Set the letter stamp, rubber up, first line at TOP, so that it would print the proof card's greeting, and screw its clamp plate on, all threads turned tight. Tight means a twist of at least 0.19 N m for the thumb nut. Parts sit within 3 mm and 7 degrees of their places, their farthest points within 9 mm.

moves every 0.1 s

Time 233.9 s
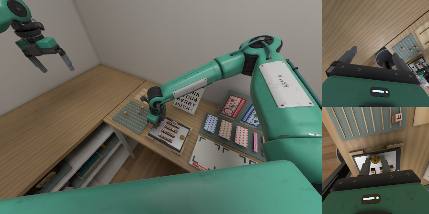C549 R496634331500600500542500591032e581539340 L381569366500600499599500512110e356530278

R501499499500444500500
R501499499500444500500
R501500499500445500500
R501500499500445500500e498499500
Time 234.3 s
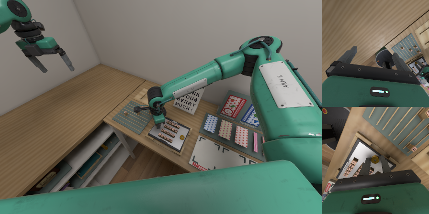C549 R496634331500600500461500592032e581540340 L381569366500600499599500512110e356530278

R501499499500444500500
R501499499500444500500
R501499499500445500500
R501499499500445500500e499500500
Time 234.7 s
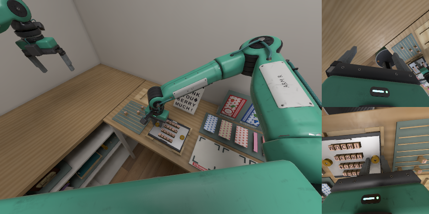C549 R496634331500600500406500533032e581540340 L381569366500600499599500512110e356530278

R501499499500445499500
R501499499500444499500
R501500499500444500500e501503501
R501500500500445500500
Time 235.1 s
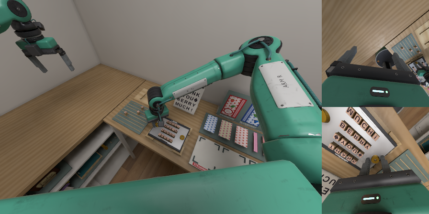C549 R496634331500600500412500452032e581540340 L381569366500600499599500512110e356530278

R501500499500445500500e498499500
R501499499500444500500
R501498499500444500500
R501499499500448500500
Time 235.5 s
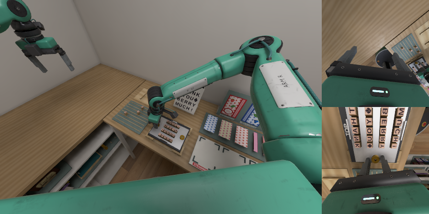C549 R496634331500600499477499403032e581540340 L381569366500600499599500512110e356530278

R501500499501468500500
R501500499501489500500
R501499499
hold
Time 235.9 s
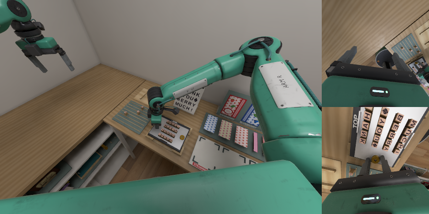C549 R496634331500600500495500400032e581540340 L381569366500600499599500512110e356530278

R501499499500504500484e497497500
R501499499500523500500
R501499500500544500500
R501499500500554501500
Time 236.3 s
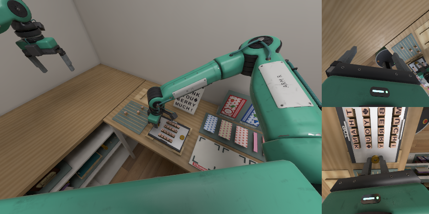C549 R496634331500600500453500412024e581540340 L381569366500600499599500512110e356530278

R501499500500555501500e500500500
R501499499500555501500
R501499499500556501500
R501499499500556501500e500501500
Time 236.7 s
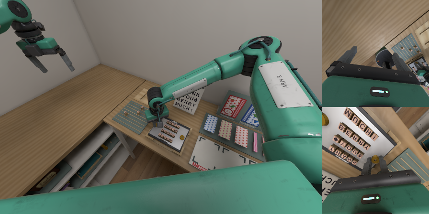C549 R496634331500600500406500466024e581540340 L381569366500600499599500512110e356530278

R501499499500555501500
R501499499500555501500
R501499499500556501500e500500500
R501499499501556501500
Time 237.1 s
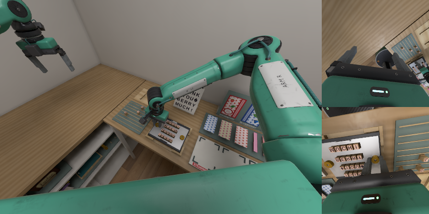C549 R496634331501600499417501555024e580540340 L381569366500600499599500512110e356530278

R501499499501555501500
R501499499501555501500
R501499500501555501500e500500500
R501499500501555501500
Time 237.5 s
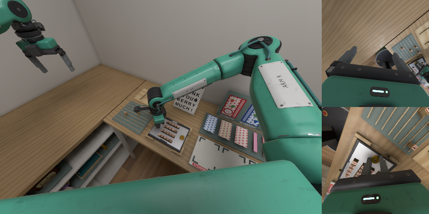C549 R496634331501600499484501599024e581540340 L381569366500600499599500512110e356530278

R501499500501556501500e500500500
R501499500501556501500
R501499500501555500500e498499500
R501499500501555500500
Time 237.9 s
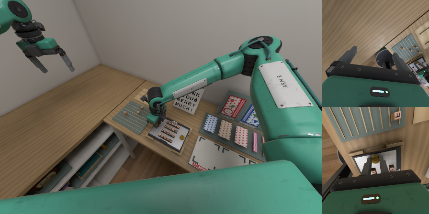C549 R496634331500600499563501578024e581540340 L381569366500600499599500512110e356530278

R501499500501556500500
R501499500501556500500e497498500
R501499500501555500500
R501499500501555500500
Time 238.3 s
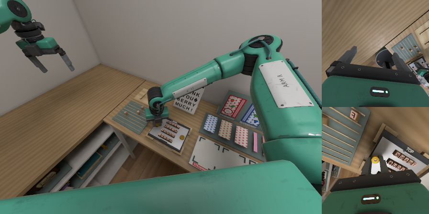C549 R496634331500600499600500506024e581539340 L381569366500600499599500512110e356530278

R501499500501556500500
R501499500501556500500e497499500
R501499500501555500500
R501499500501555501500
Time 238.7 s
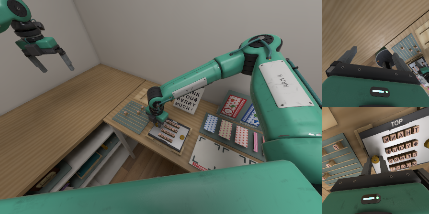C549 R496634331500600500572499430024e580539340 L381569366500600499599500512110e356530278

R501499500500552501500
R501499500500533501500e499499500
hold
hold
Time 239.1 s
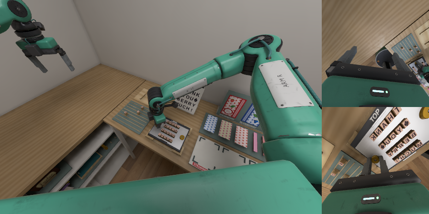C549 R496634331500600499539499408024e580539340 L381569366500600499599500512110e356530278

R501499500501500500500
hold
hold
R501499500501477500510
R501499500501453500508
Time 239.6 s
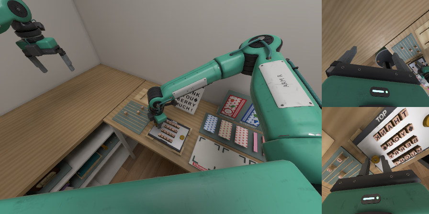C549 R496634332500600500559500419034e581539340 L381569366500600499599500512110e356530278

R501500499500445500500
R501500498500445499500e499500501
R501499498500445499500
R501499499500444500500
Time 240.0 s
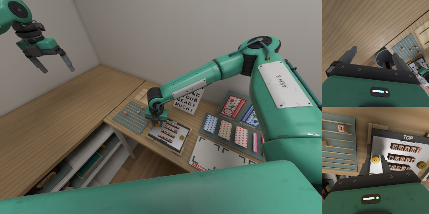C549 R496635331500600500599500490032e580540340 L381570366500600499599500512110e356530278

R501500499500444500500e500501500
R502500499500445500500
R501499499500445500500
R501499499500445500500e500500500
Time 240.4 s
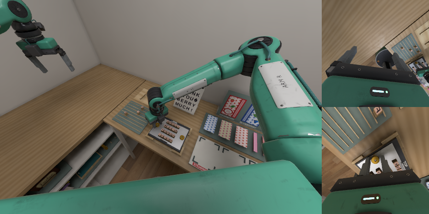C549 R496634331500600500575500567032e581540340 L381569366500600499599500512110e356530278

R501499499500445500500
R501499499500445500500
R501499499500444500500e499500500
R501499499500444500500
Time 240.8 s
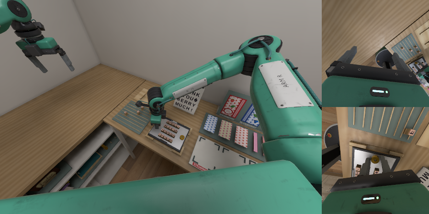C549 R496634331500600500501500600032e581539340 L381569366500600499599500512110e356530278

R501499499500445500500
R501499499500445500500
R501500499500445500500e497499500
R501500499500444500500
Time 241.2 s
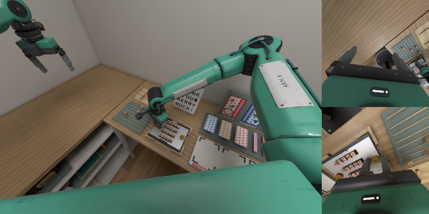C549 R496634331500600500427500568032e581539340 L381569366500600499599500512110e356530278

R501499499500444500500
R501499500500445500500
R501499500500445499500e499502501
R501499499500445499500
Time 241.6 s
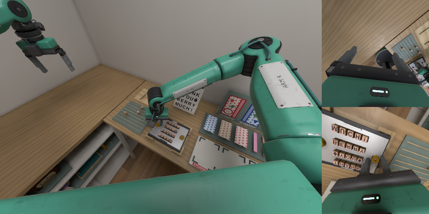C549 R496634332500600500400500491032e581540340 L381569366500600499599500512110e356530278

R501500498500445500500e498499500
R501500499500444500500
R501499499500444500500
R501499499500445500500
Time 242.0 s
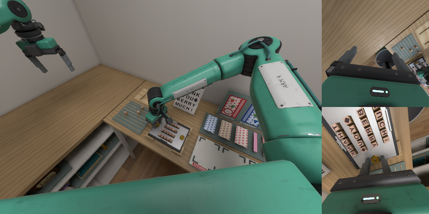C549 R496634331500600500440500420032e581540340 L381569366500600499599500512110e356530278

R501499499500445500500e499500500
R501499499500448500500
R501499499501468500500
R501499499501489500500
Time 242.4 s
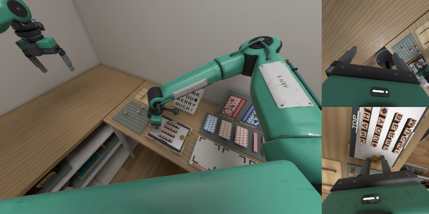C549 R496634331500600500495500400032e581540340 L381569366500600499599500512110e356530278

R501499499500498500500
hold
hold
R501500500500524500484
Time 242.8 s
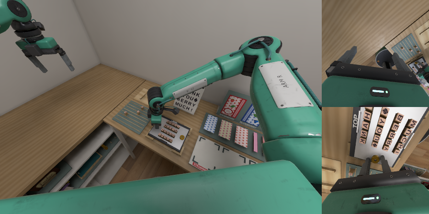C549 R496634331500600500491500400032e581540340 L381569366500600499599500512110e356530278

R501500500500547500500e497498500
R501499499500555500500
R501499499501555500500
R501499499501555501500
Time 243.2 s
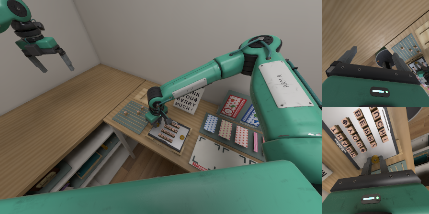C549 R496634331500600500421500438024e580539340 L381569366500600499599500512110e356530278

R501499499500555501500
R501499499500556500500e500500501
R501499499500556500500
R501499499500556501500e500501500
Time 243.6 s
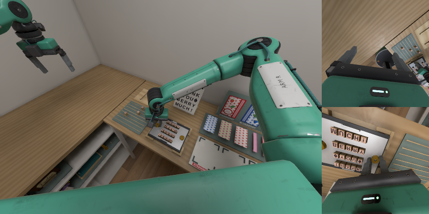C549 R496635331500600500401500517024e581540340 L381570366500600499599500512110e356530278

R501499499500555501500
R501499499500555501500e501501500
R501499499501556501500
R500499499501556501500e499500500
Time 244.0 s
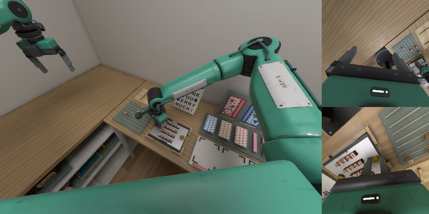C549 R496635331501600500438501578024e581540340 L381569366500600499599500512110e356530278

R500499499501555501500
R500499499501555501500e500500500
R501499500501556501500
R501499500501556501500
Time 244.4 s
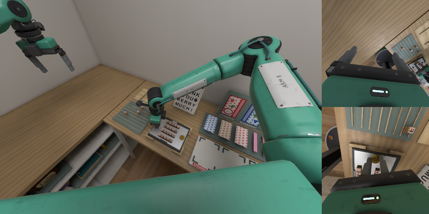C549 R496634331500600499516501599024e581540340 L381569366500600499599500512110e356530278

R501499500501556501500e499500500
R501499500501555501500
R501499500501555500500
R501499500500556500500e498499500
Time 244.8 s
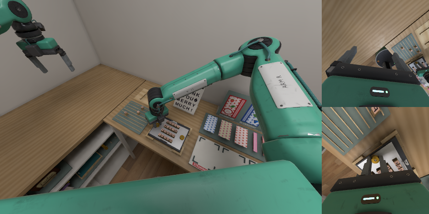C549 R496635331500600499589500545024e581540340 L381569366500600499599500512110e356530278

R501499500500556500500
R501499500501555500500
R501499500501555500500
R501499500501556500500e498499500
